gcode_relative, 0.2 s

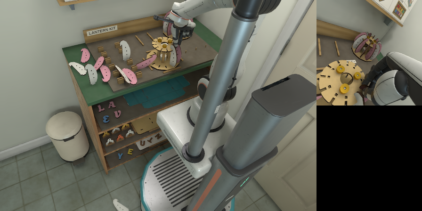R 516 -126 1011, 7 -5 -100, 68 -73 8, 0, tips 21 57 176, 33 78 178, 8 78 177, -15 61 80, -31 59 72. Base. Camera -336 526 1699, 55 -37 -75, -49 -87 7

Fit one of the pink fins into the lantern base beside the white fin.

G91 G1 X0.0 Y0.0 Z0.6
M100 (thumb) -2.4 -18.8 6.6
M100 (index) 1.7 10.1 3.6
M100 (middle) 0.4 9.6 4.1
